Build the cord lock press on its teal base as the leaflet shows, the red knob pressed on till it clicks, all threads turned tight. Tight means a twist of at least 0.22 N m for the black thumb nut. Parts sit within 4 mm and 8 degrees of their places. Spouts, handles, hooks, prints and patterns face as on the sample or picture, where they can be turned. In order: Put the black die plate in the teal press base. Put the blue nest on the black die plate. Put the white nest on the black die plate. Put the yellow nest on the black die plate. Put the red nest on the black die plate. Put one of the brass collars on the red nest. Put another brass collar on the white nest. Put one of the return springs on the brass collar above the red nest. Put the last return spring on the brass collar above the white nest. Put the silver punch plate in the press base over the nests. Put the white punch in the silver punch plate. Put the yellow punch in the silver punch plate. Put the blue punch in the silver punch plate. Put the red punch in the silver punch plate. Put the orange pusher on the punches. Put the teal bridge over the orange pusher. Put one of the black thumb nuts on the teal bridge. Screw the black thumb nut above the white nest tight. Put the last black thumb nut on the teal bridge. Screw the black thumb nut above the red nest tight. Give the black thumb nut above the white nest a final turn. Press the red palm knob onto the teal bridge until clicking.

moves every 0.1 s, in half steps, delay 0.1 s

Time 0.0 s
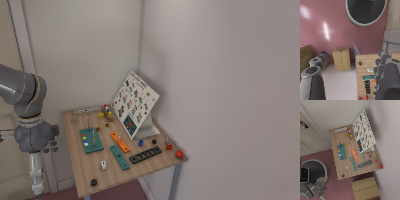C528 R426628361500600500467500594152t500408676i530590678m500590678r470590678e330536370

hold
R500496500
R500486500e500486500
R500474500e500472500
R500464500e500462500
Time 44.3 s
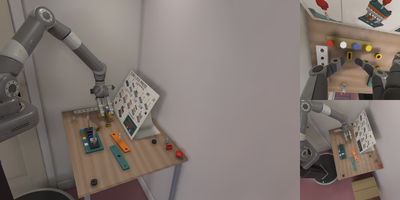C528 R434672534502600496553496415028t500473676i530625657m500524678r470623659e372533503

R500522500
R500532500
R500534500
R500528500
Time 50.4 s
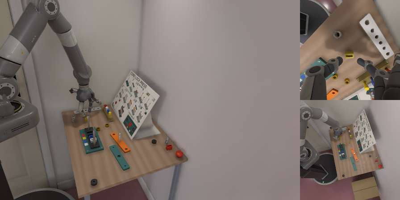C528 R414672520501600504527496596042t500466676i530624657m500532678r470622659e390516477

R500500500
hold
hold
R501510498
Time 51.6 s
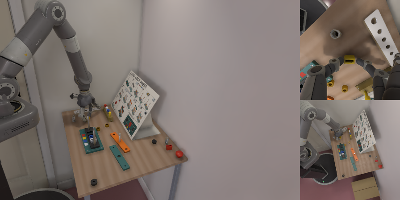C528 R414682520501600504523496597033t500471676i530624657m500528678r470621660e394522483

Rt500504500m500495500
Rt500499500m500499500
Rt500504499i500498502m500494498r500502498
Rt500508497i500493506m500487495r500499501
Rt500512496m500483494r500495504
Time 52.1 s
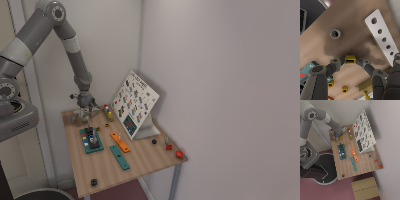C528 R414682520501600504524496597029t500473676i530624658m500525678r470621661e394522483

R500498500i500492506r500492506
R500490500i500492506m500484495r500492506
R501478498i500492506r500492506
R506460495499502502500i500492505r500492505
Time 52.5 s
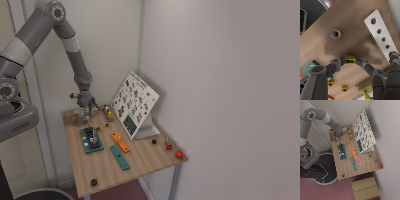C528 R414681520501600504524496597027t500474675i530614666m500525677r470612667e394521483

R518444491499506502500i500492505r500495503
R540436479497512503500i500492505
R563434465494518505500i500492505r500496502
R579440454492524506500
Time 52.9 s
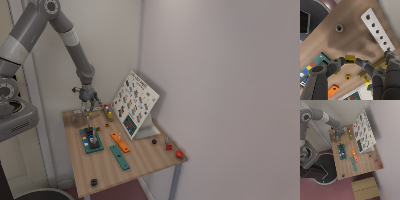C528 R420668517500600503530498595027t500474675i530604672m500525677r470606671e392515474

R584448445492528506500r500495503
R573462433494532505500r500495502
R556478421497536501500
R528498410499544497500
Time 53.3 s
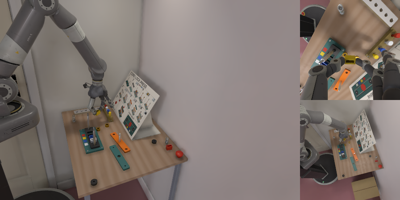C528 R437658503496600499551503586027t500474675i530600675m500525677r470600674e395511464

R503514404500550494500r500496502
R479532407502554492500
R466544414502554492500
R468552434502544494500
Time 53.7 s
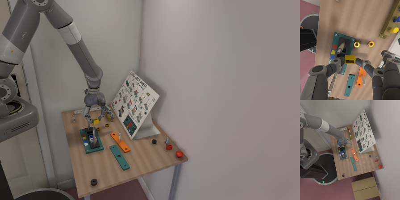C528 R436663483500600501580499560027t500474675i530600675m500525677r470596676e394507458

R478552457501528496500
R489542482501512498500
R495528494
R500512500500500500500
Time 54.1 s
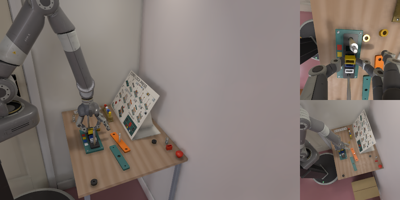C528 R432673475503600502589496545027t500474675i530600675m500525677r470595676e399510458

hold
hold
hold
R500502500
R500504500
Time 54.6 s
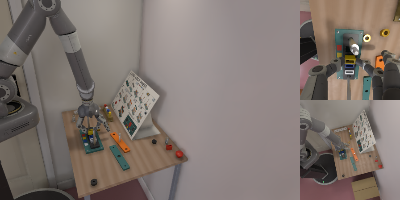C528 R432674475503600502589497545027t500474675i530600675m500525677r470595676e400511459

R502506501
R502506501
R500508500
R498510499
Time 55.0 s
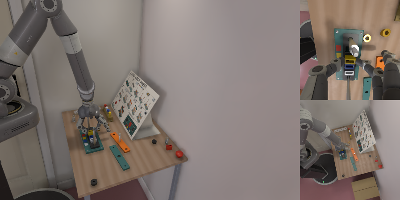C528 R432675475503600502589497545027t500474675i530600675m500525677r470595676e402512460

R498510499501500498500
R500508500
R500506500
hold
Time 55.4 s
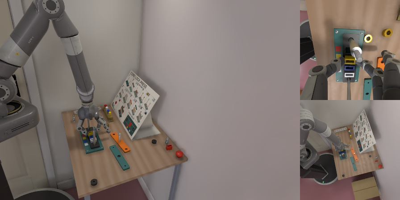C528 R432677475504600502589496545027t500474675i530600675m500525677r470595676e403513460

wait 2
R500500500t500506499m500492498
R500502500t500499500m500499500
Rt500498500m500501500
Rt500497500m500502500
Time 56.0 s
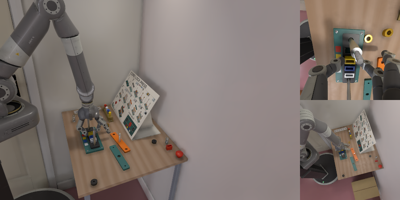C528 R432677475504600502589496545030t500473676i530600675m500526678r470595676e404514461

Rt500497500m500504500
Rt500497500
Rt500497500i500507496r500508496
Rt500497500i500514491m500502500r500517491
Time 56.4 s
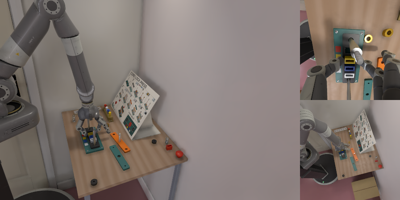C528 R432677475504600502589496545036t500469676i530600675m500529678r470595676e404514461

R500498500i500514491r500519489
R500490500i500514490r500516489
R500478500t500496500i500513490m500504500r500511491
R507460498500504500500t500488500m500512500r500510492
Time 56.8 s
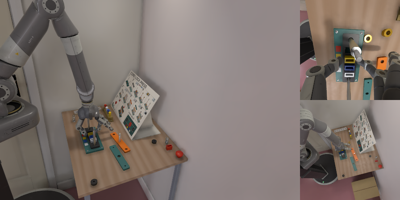C528 R432676475504600502589496545040t500467676i530616664m500531678r470615665e403513460

R518448497500510500500t500486500i500506495m500514500r500507494
R545450491500526500500r500504496
R572460485498542499500
R594474479499556497500
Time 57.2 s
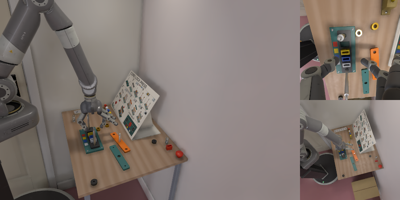C528 R439666473504600502595495531066t500455676i530624658m500544678r470623658e396508457

R608484475501564496500r500501499
R613490474501566496500t500499500
R615494475501568496500
R615498475502568494500
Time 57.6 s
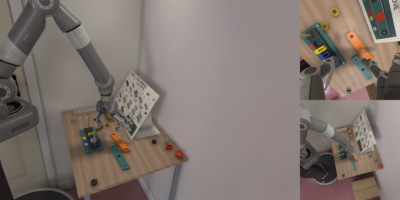C528 R463662468506600500598494483069t500453676i530624658m500545678r470624657e401511459

R613498474500566494500
R613502474502566492500
R612506476502566492500
R611512474503566490500
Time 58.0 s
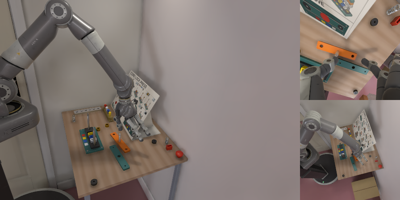C528 R488662463509600497576491436069t500453676i530624658m500545678r470624657e411521466

R608514475503566490500
R607516479504566489500
R606518483502566488500
R605520487502566486500
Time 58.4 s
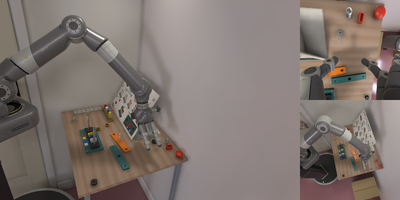C528 R512665457512599493534489407069t500453676i530624658m500545678r470624657e423537472

R603522492504566487500
R600522494504564487500
R596522494503560484500
R582522498502552486500
